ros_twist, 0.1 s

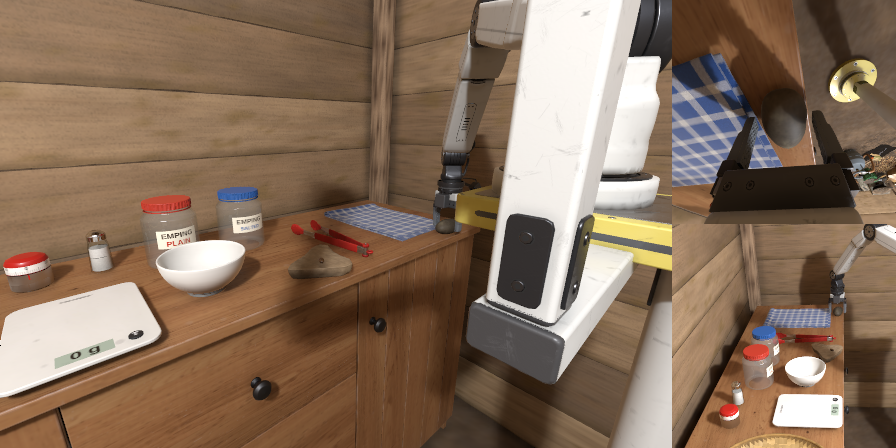R 475 -407 25, 0 0 -100, -99 11 0, 63. Camera 9 393 287, 73 -62 -29, -65 -76 -1

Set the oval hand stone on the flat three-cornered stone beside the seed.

twist: {linear: {x: 0.000, y: 0.000, z: 0.000}, angular: {x: 0.00, y: 0.00, z: 0.00}}
gripper: {position: 0.023}
